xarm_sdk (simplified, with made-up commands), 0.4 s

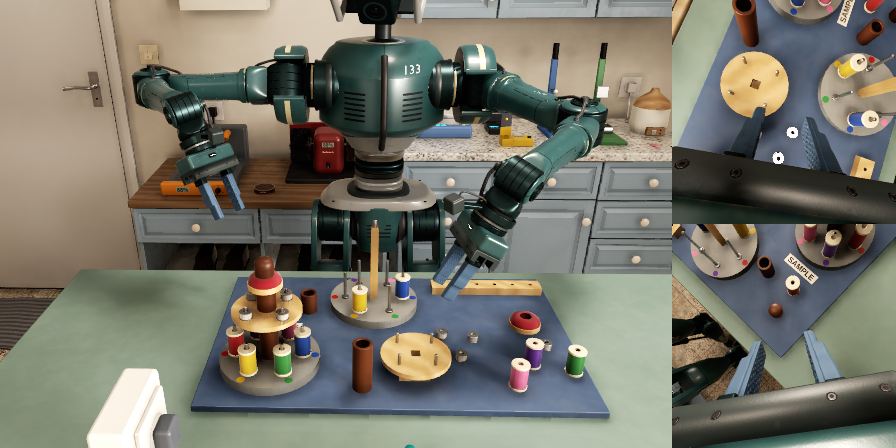R 382 -313 190, 27 39 -88, 82 -57 0, 45. L 586 88 141, 7 -50 -87, -99 -15 0, 43. Base. Camera 1435 -65 643, -91 -3 -42, -3 100 -1
right.set_servo_cartesian([382.0, -313.3, 189.7, -179.8, -28.4, 54.9])
right.set_gripper_position(351)
left.set_servo_cartesian([585.7, 88.1, 141.3, 179.7, -30.0, -81.4])
left.set_gripper_position(332)
base.move(0.0, 0.0, 0.0)

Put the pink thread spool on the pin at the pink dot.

right.set_servo_cartesian([382.1, -313.3, 189.7, -179.8, -28.3, 54.9])
left.set_servo_cartesian([627.1, 158.1, 116.8, 179.6, -30.1, -64.1])
base.move(-0.1, -0.1, 0.0)
